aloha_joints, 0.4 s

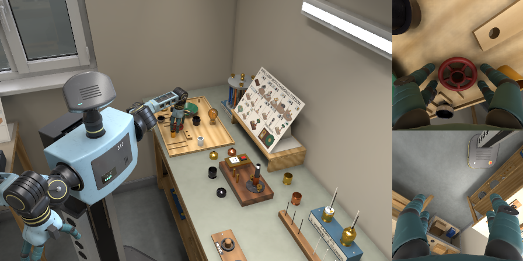R joints 37 134 -9 116 -43 102 103, 269 -389 425, 0 0 -100, 0 100 0, 112, tips 19 -66 131, 19 66 131, -19 66 131, -19 -66 131. L joints -55 31 80 72 -127 92 -150, -73 697 26, -11 -1 -99, 24 -97 -2, 80, tips 19 48 131, 19 -48 131, -19 -48 131, -19 48 131. Torso joints 766. Base. Camera 835 -630 1175, -41 69 -59, 86 51 0
[-0.964, 0.540, 1.390, 1.258, -2.211, 1.598, -2.619, 0.72, 0.019, 0.048, 0.131, 0.019, -0.048, 0.131, -0.019, -0.048, 0.131, -0.019, 0.048, 0.131, 0.644, 2.332, -0.152, 2.024, -0.745, 1.787, 1.800, 1.00, 0.019, -0.066, 0.131, 0.019, 0.066, 0.131, -0.019, 0.066, 0.131, -0.019, -0.066, 0.131, 0.766, 0.000, 0.000, 0.000]

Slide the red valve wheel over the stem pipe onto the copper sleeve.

[-0.964, 0.539, 1.389, 1.258, -2.212, 1.596, -2.619, 0.44, 0.019, 0.035, 0.130, 0.019, -0.030, 0.130, -0.019, -0.031, 0.130, -0.019, 0.031, 0.130, 0.644, 2.332, -0.151, 2.024, -0.744, 1.787, 1.801, 1.00, 0.019, -0.066, 0.131, 0.019, 0.066, 0.131, -0.019, 0.066, 0.131, -0.019, -0.066, 0.131, 0.766, 0.000, 0.000, 0.000]
